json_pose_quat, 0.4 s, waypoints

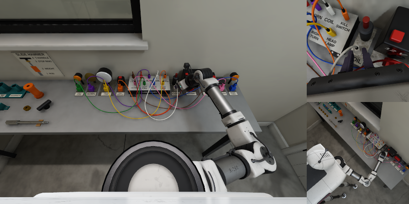R 779 -157 857, 47 32 -82, 58 -82 1, 24. Base. Head 0 55. Camera 243 0 1445, 57 0 -82, 0 -100 0
{"arm": {"position": [0.779, -0.157, 0.857], "rotation": [0.087, -0.909, -0.291, -0.286], "gripper": 0.024}, "base": [0.000, 0.000, 0.000], "head": [0.000, 0.959]}

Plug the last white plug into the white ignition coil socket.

{"arm": {"position": [0.744, -0.162, 0.940], "rotation": [0.087, -0.910, -0.312, -0.261], "gripper": 0.039}, "head": [-0.002, 0.959]}
